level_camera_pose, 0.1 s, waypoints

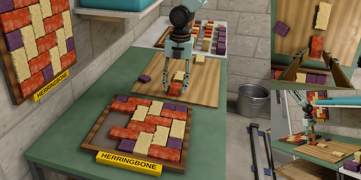R 194 571 972, 1 100 0, 96 -1 -27, 66. Base. Camera 622, 0 52 85, 100 -1 0
R549643493501600500596499473066 B500500500

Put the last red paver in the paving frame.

R549643493500600500596500473040
